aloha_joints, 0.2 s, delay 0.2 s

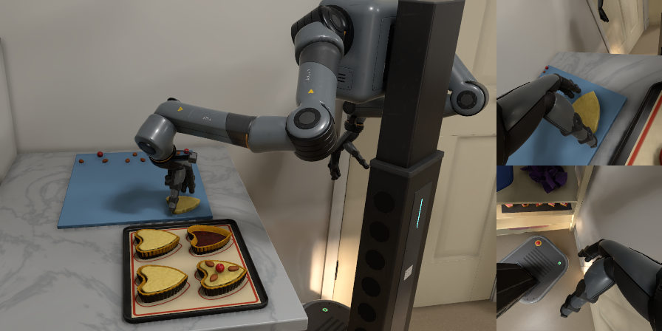R joints -55 11 -25 136 1 -76 1, 151 -183 782, -54 4 -84, 83 20 -52, 96, tips 17 -13 122, 29 106 123, 6 107 125, -18 107 121. L joints -39 44 27 115 90 -80 -77, 270 459 862, -1 0 -100, -47 88 0, 92, tips 17 8 123, 29 -101 124, 6 -101 124, -13 -40 67. Torso joints 727. Base. Camera -615 1225 1432, 60 -70 -38, -75 -66 4
[-0.684, 0.764, 0.479, 2.008, 1.565, -1.391, -1.337, 0.96, 0.017, 0.008, 0.123, 0.029, -0.101, 0.124, 0.006, -0.101, 0.124, -0.013, -0.040, 0.067, -0.959, 0.191, -0.440, 2.366, 0.019, -1.319, 0.018, 1.00, 0.017, -0.013, 0.122, 0.029, 0.106, 0.123, 0.006, 0.107, 0.125, -0.018, 0.107, 0.121, 0.727, 0.000, 0.000, 0.000]

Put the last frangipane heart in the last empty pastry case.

[-0.671, 0.756, 0.450, 1.981, 1.547, -1.374, -1.358, 0.96, 0.017, 0.008, 0.124, 0.028, -0.101, 0.124, 0.006, -0.101, 0.124, -0.013, -0.040, 0.066, -0.958, 0.191, -0.440, 2.366, 0.019, -1.320, 0.018, 1.00, 0.017, -0.013, 0.122, 0.029, 0.106, 0.124, 0.006, 0.107, 0.125, -0.018, 0.107, 0.121, 0.727, 0.000, 0.000, 0.000]
